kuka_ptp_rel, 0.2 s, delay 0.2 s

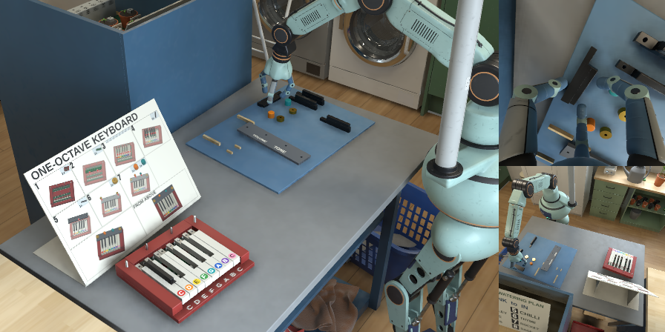R joints -19 57 68 -5 39 -168, 644 217 40, 19 4 -98, -96 -18 -20, 52, tips 0 -34 147, 30 17 146, -29 17 147. Torso joints 320. Base. Camera -878 1402 1140, 66 -47 -59, -58 -82 1

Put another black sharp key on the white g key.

PTP_REL {A1 0.01, A2 0.03, A3 -0.06, A4 0.01, A5 0.03, A6 -0.01}
GRIP(51.6)
